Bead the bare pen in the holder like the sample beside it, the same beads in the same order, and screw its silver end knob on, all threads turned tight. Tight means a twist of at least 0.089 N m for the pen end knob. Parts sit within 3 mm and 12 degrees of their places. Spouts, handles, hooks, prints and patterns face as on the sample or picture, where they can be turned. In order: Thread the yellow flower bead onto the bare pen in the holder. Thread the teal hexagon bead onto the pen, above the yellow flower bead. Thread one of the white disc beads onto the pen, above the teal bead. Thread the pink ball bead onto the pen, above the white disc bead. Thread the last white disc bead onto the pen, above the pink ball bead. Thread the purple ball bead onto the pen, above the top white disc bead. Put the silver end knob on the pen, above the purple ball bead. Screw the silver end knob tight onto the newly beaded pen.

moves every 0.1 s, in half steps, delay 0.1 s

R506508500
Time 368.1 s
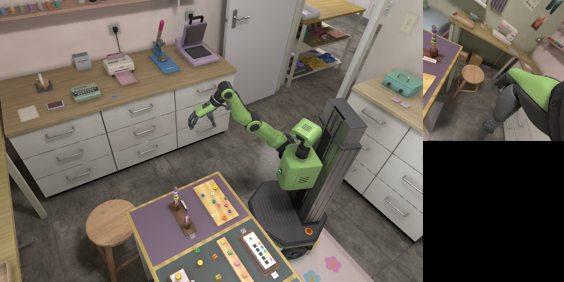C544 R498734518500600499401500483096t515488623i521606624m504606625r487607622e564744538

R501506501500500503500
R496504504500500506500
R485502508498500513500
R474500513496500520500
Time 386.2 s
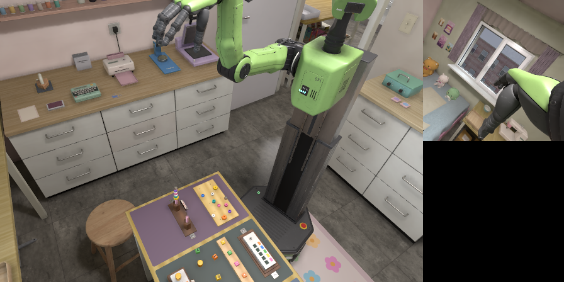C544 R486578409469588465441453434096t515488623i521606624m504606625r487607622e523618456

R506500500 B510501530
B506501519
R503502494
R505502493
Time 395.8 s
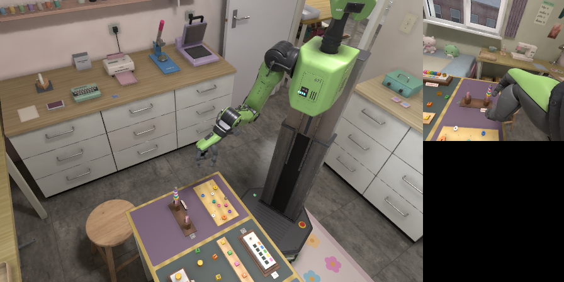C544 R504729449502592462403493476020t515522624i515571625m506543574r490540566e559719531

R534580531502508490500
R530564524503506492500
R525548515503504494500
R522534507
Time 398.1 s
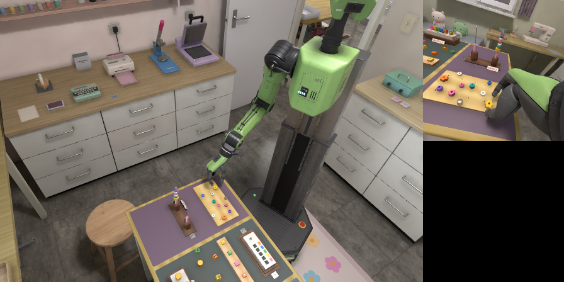C544 R518774462512595471407500464020t515522624i515571625m506543574r490540566e577717543

hold
hold
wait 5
R510508491
hold
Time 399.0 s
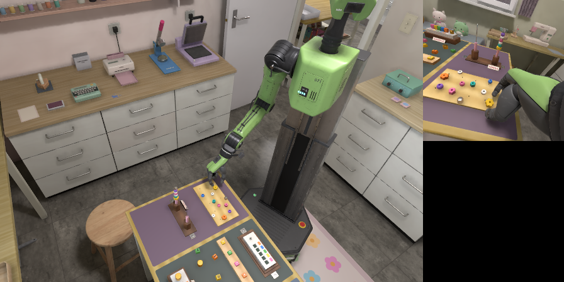C544 R518775462512595471407500464020t515522624i515571625m506543574r490540566e577717543

R510506491
R510506491501500501500
hold
hold
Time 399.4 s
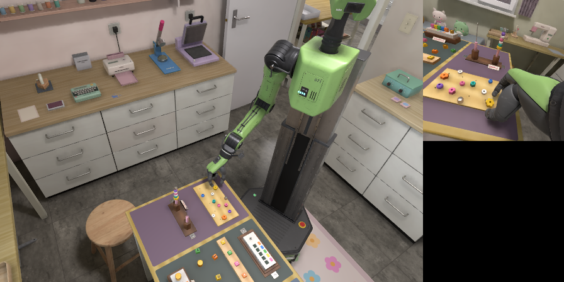C544 R518775461512595471407500463020t515522624i515571625m506543574r490540566e577717542

R508506490
R504510486
R502518485
R502526485
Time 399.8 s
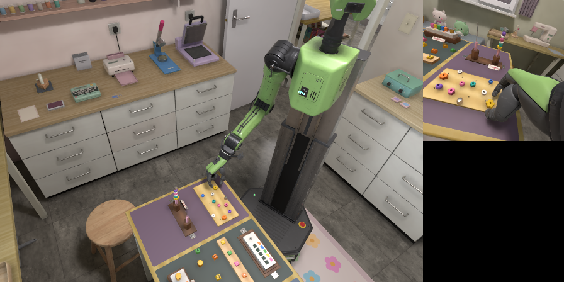C544 R516777460512595471407500464020t515522624i515571625m506543574r490540566e576718541

R505524488
R508520490
R510514493
R510508493
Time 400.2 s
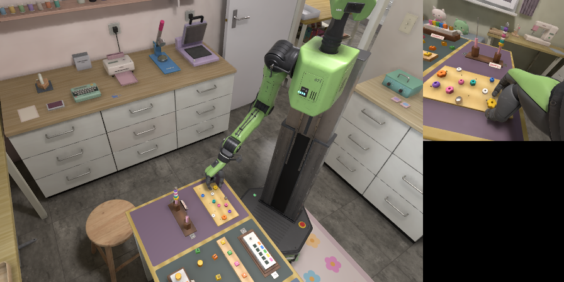C544 R516780460512595471407500463020t515522624i515571625m506543574r490540566e576718539

hold
Rt500502500i500498500
Rt500505500i500496500
Ri500496500
Rt500504500i500495500
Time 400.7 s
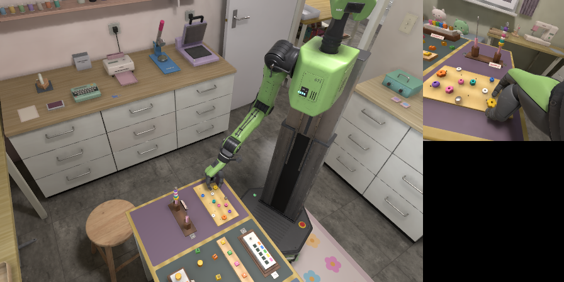C544 R516780460511595471407500463016t515526624i515569625m506543574r490540566e576718539

Rt500504500i500495500
Rt500504500i500495500
Rt500504500i500495500
Rt500499500i500494500
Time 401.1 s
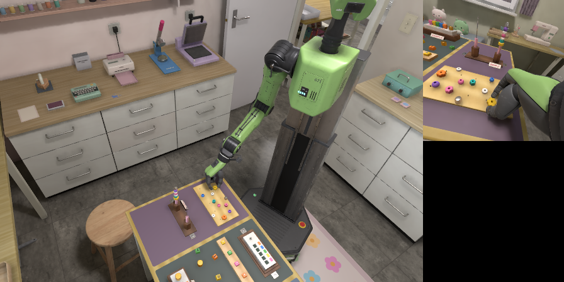C544 R516780460511595471407500463011t515529624i515566626m506543574r490540566e576718539

Rt500501499i500497499
Rt501505499i501494498m500500499r500500498
Rt501509498i501494498m500500497r500500497
hold
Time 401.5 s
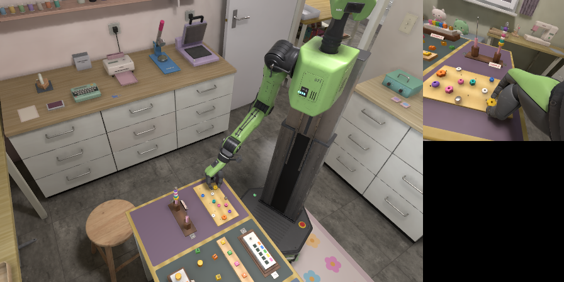C544 R516780460511595471407500463010t515529624i516563625m506544573r490540565e576718539

Rm500500497r500500497
Rt500507499i500495499m500500497r500500497
Rt500504499i500497499m500500497
Rt500505499i500496499m500500497r500501498
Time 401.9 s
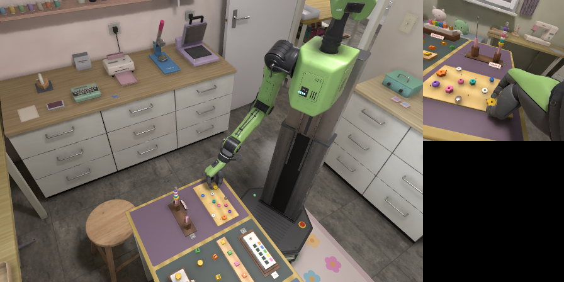C544 R516780460512595471407500463009t515529624i515564625m506544569r490540561e576718539

R510496491t501506499i501495499r500501498
R509484489t501505499i500496499
R506466486501502501500t501504499
R502448482
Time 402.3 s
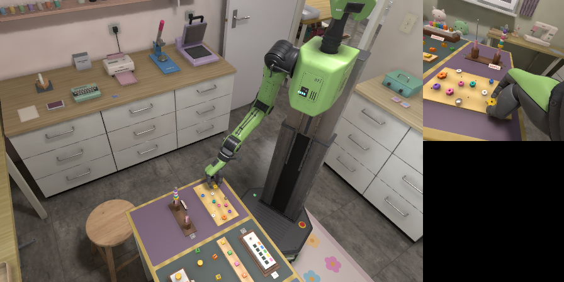C544 R515776459511595471407500464009t515530624i515564625m507544567r490541559e575718540

R497432470500504500500r500500501
R489424458500506500500
R482426444
R478434437501504501500
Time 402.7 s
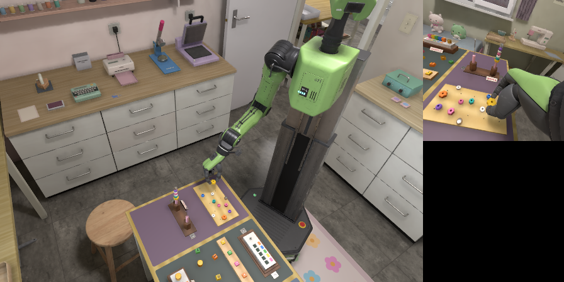C544 R511759453510595471406500467010t515529624i515564625m507544567r490541560e570719535

R474442429
R470448422
R466456418
R463464415
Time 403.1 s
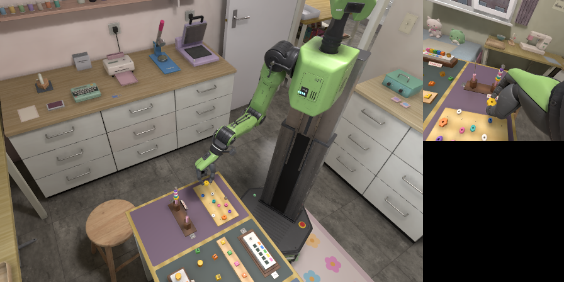C544 R501746439510595471405500468010t515529624i515564625m507544567r490541560e561721518

R462472410501498501500
R462480410501496501500
R468488416
R473496428499498501500
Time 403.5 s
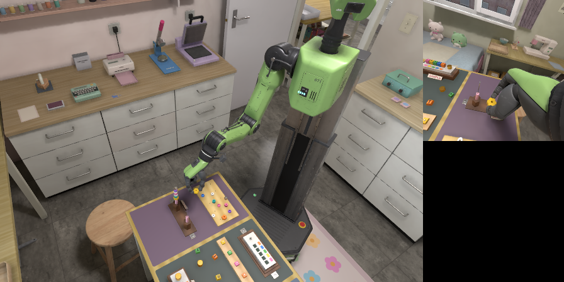C544 R491740423511595471406500465009t515529624i515564625m507544567r490541560e551718500

R483502442
R492504459501498501500t500506499i501495499
R500504470t500504499i501496499
R507504478
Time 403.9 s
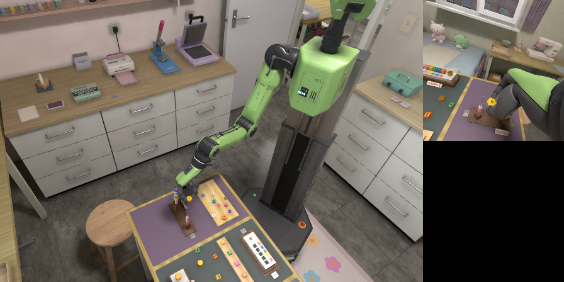C544 R486740416511595472407500464009t515530624i515564625m507544567r490541560e548715493

R509504483
Rm500500501
hold
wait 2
R511506477500500500500
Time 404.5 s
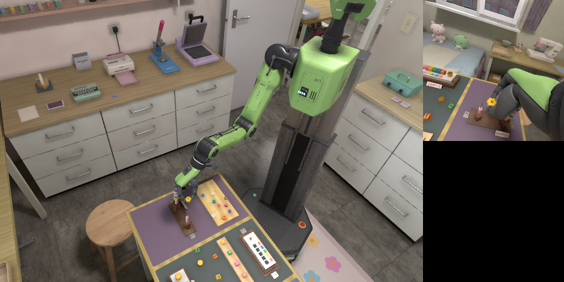C544 R486740415511595471407500464010t515529624i516564625m507544568r490541560e547715493

R509506468500498500500
R508506461501496501500
R506506459501496501500
R509508465
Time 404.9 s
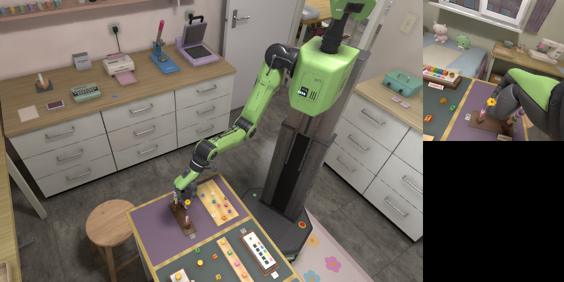C544 R485741411512595472408500461010t515529624i516564625m507544568r490541560e546713489

R508510474
R509508481
R512506484501500501500
hold
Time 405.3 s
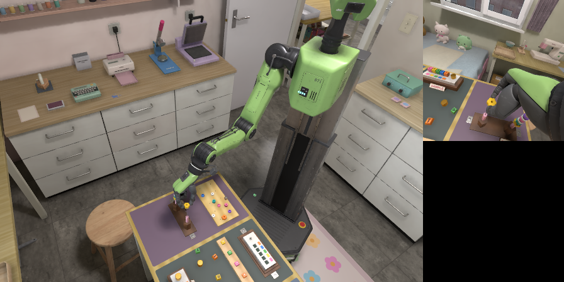C544 R484741409512595472408500461010t515529624i516564625m507544568r490541560e546713488

R512504486
hold
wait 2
R511508485
R511512485
